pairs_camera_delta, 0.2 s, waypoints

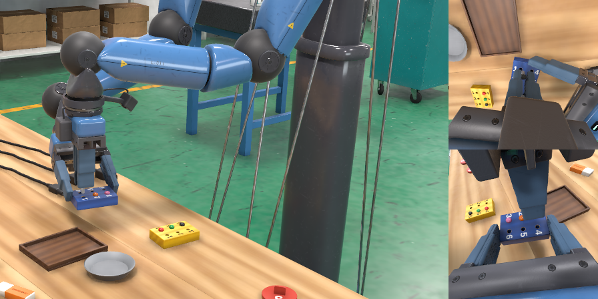R -242 71 1301, 37 75 -55, -89 11 -45, 74. L -248 52 1265, -6 94 33, -45 -32 83, 9. Camera 579, 5 -94 -33

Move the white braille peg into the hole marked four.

R: position x=+0 y=+0 z=+0 grip=-12 | L: position x=-5 y=-3 z=+9 rotation rx=+0.0 ry=+0.0 rz=-0.1 grip=-9
